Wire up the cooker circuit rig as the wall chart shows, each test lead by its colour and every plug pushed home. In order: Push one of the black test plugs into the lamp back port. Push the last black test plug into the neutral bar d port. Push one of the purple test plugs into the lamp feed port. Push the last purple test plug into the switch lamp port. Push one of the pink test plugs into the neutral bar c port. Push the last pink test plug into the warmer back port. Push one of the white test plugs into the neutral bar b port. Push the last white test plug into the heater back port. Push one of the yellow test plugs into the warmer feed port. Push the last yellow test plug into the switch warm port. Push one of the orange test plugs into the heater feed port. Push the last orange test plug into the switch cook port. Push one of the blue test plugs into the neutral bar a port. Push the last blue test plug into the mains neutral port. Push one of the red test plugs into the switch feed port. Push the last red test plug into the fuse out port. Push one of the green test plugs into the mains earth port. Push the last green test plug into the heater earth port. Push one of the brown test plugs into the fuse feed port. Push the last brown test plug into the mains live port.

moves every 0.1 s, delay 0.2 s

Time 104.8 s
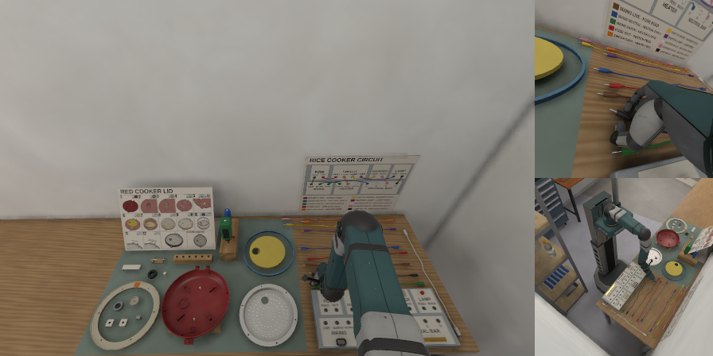C541 R551758380470594517550500586012t518528606i518566608m506543574e554622340

Ri500495500
Ri501495500
Ri501495500
Rt500497500i501495500
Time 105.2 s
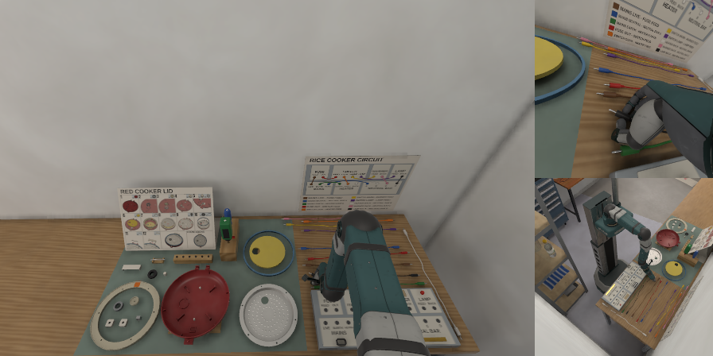C541 R551758380470594517550500586004t518533606i518561608m506543574e554622340

Rt500496500i500495500
Rt500500499i500499499
R499499500500499499500t500503500i500500499m500500497
R497498501499497498500i500500499
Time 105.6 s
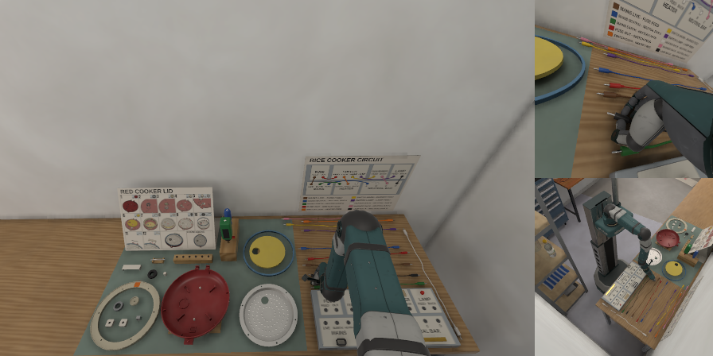C541 R551758380471594517550500586004t518530606i519555608m506543574e554622340

R495498502498496497500m500500497
R494500502498495497500t500502499i500498499m500500497
R496501502499496498500t500501500i500499500m500500499
R498501501t500499500i501500500m500500501
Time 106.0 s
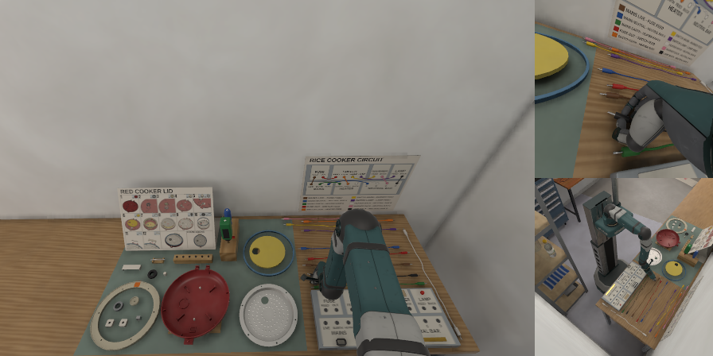C541 R549758380473595514545500589002t518533606i519556607m507543571e553621340

Rt500497500i500502500m500500502
Rt500495500i500505500
Rt499493500i498509500m500500501
Rt500497500m500500502
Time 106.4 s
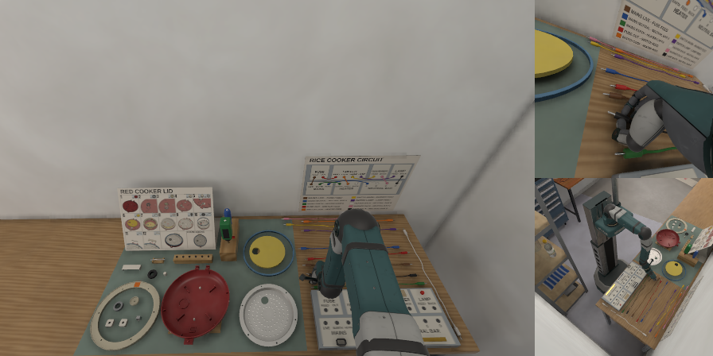C541 R549758381473596513544500590005t518531606i519559608m507543572e553621340

hold
hold
hold
hold
R500495500
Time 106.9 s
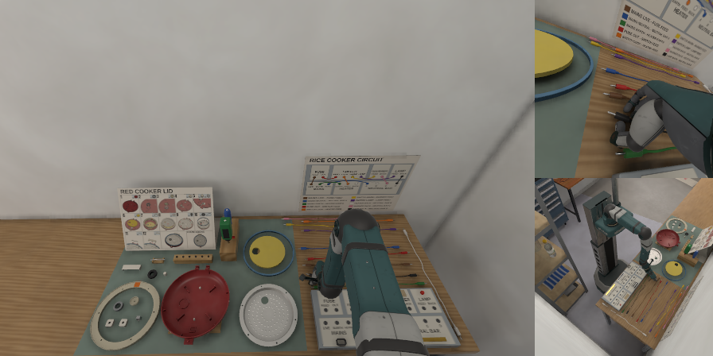C541 R549758380473596513544500590012t518528606i517566608m507543574e553621340

R501487499
R504480496500500499500
R510477491499500498500
R512479489499500498500
R511486491499500498500
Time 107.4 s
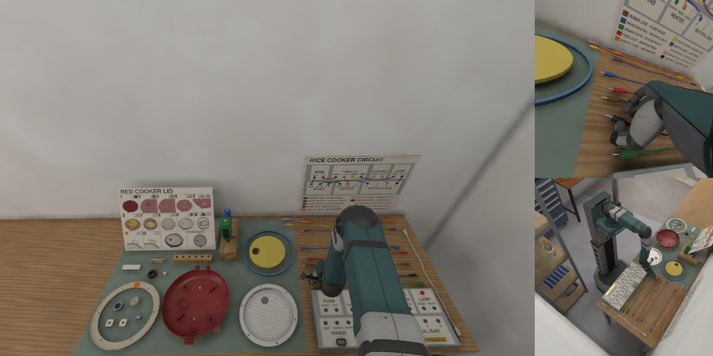C541 R550752379474596513544500590012t518528606i517566608m507543574e554614340

R506493494
R503497498
hold
hold
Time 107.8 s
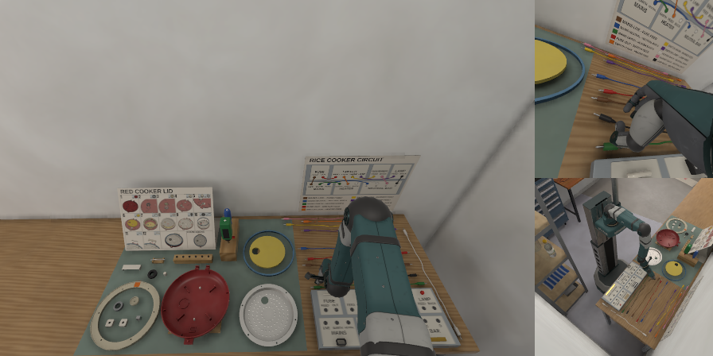C541 R554747376477596512544500590012t518528606i517566608m507543574e556609339

R500500500
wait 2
R497503502499497498500
R494506504498493496500
R490510507498490494500
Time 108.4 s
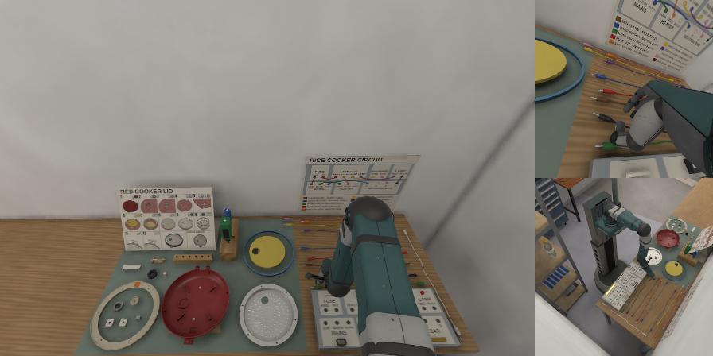C541 R554747376477597512544500590012t518528606i517566608m507543574e556609339

R488513508497488493500
R489516507498489494500
R492518505499492496500
R496515503499496498500
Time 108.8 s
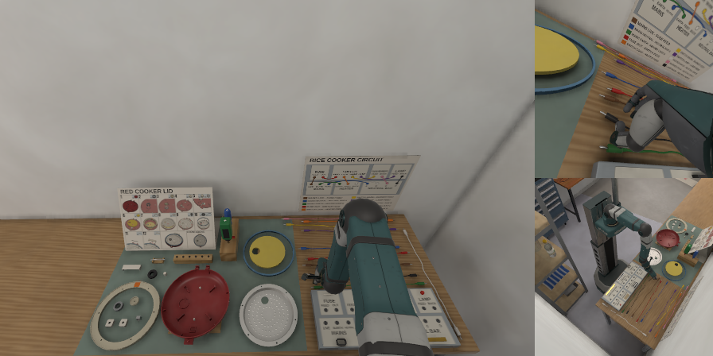C541 R550752379484599505530500595012t518528606i517566608m507543574e552614340

R499511501
R500505500
hold
R500500500
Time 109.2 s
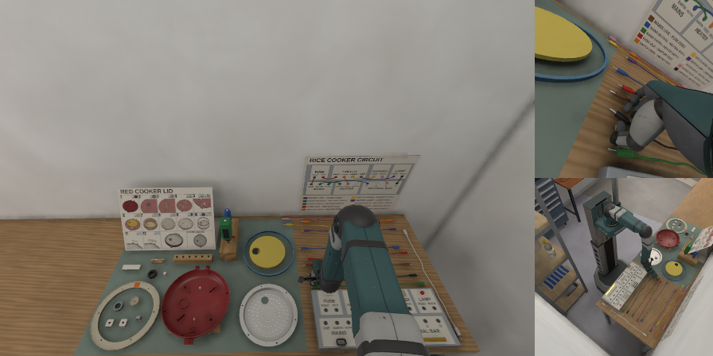C541 R549758380486599503525501597012t518528606i517566608m507543574e551618340

Rt500505500i501495500
hold
Ri501495500
Rt500502500i500495500
Ri500495500
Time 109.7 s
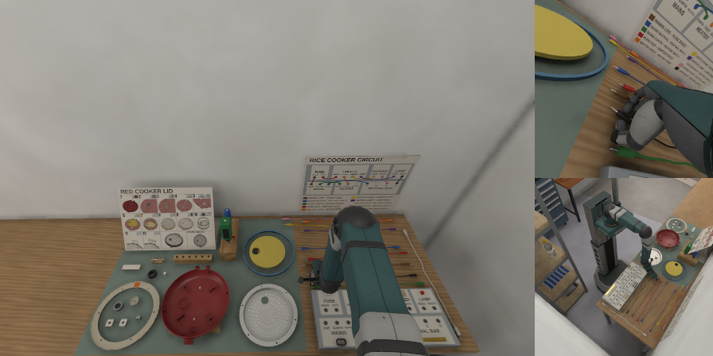C541 R549758380486599503525500597006t518532606i518562608m507543574e551618340

Rt500502500i500495500
Rt500503500i501495500
Rt500503500i501495500
Rt500500499i500499499
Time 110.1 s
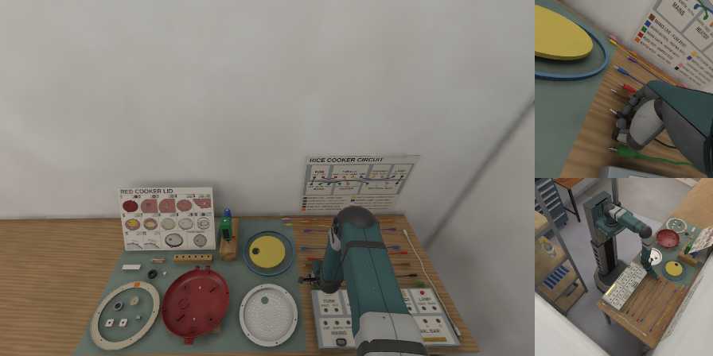C541 R549758380486599503525500597002t518534606i518557608m507543574e551618340

Ri500499498m500500498
Rm500500497
Rt501503499i501497499m500500497
Rm500500497
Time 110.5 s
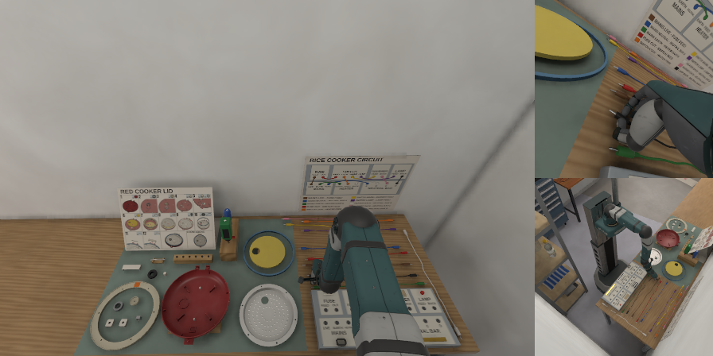C541 R549758380486599503525501597001t517533606i519556608m507544573e551618340

hold
Rm500500498
hold
hold
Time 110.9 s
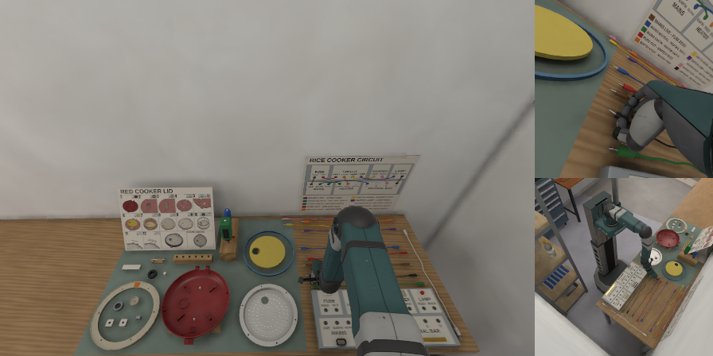C541 R549758380486599503525500597000t518534606i519555608m507544569e551618340

R500500500501503502500
R500500500502506504500
R501501499503510507500
R501501499503512509500
R500501499504513510500
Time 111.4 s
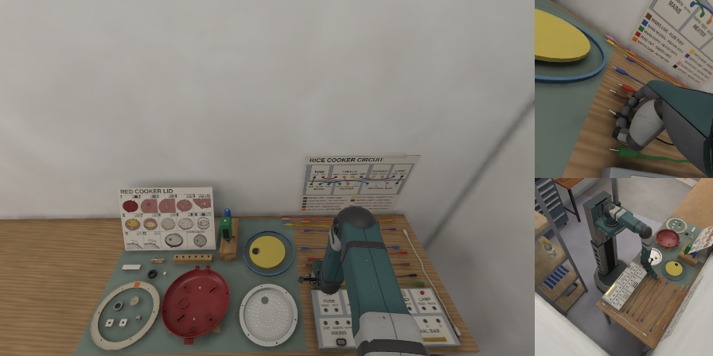C541 R548758380483598506530500595000t518534606i519555608m507544568e552619340

R500501499505513510500
R500501499506513511500
R500501499506513511500
R500501500507512511500
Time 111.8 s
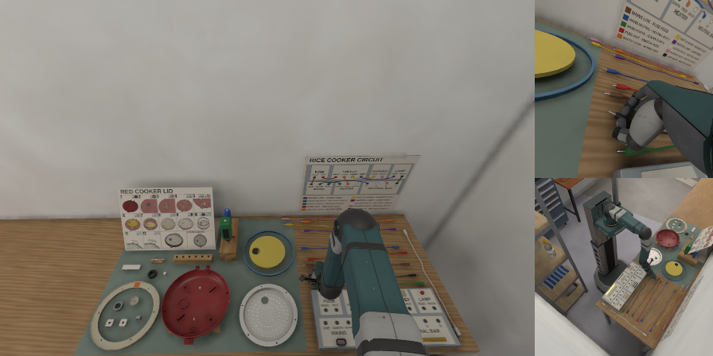C541 R548758380471594516548500588000t518534606i519556608m507544568e553622340

R500502499507512511500
R500502499508511511500
R500502499509510510500
R500502500510509510500
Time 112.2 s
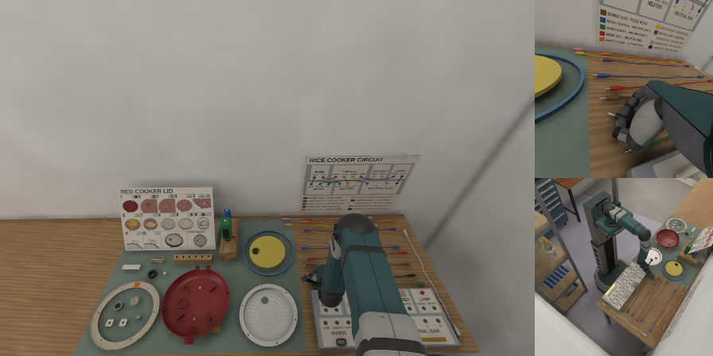C541 R548758380460586531563501578000t518534606i519556608m507544568e553627340

R500502500509508510500
R500502500507506507500
R501502500505504505500
R501501500
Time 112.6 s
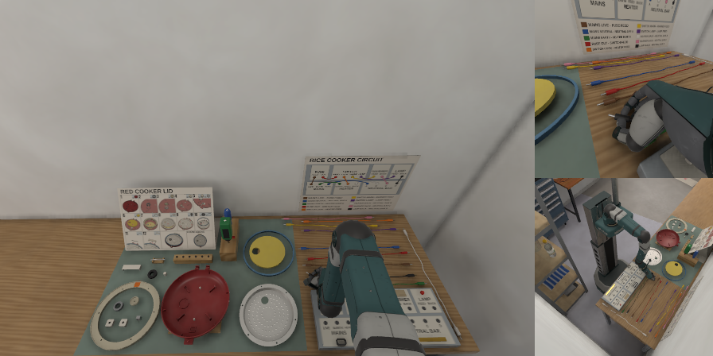C541 R547758381454575547572500569000t518534606i519556608m507544568e553633339

hold
R500501500501500500500
hold
hold
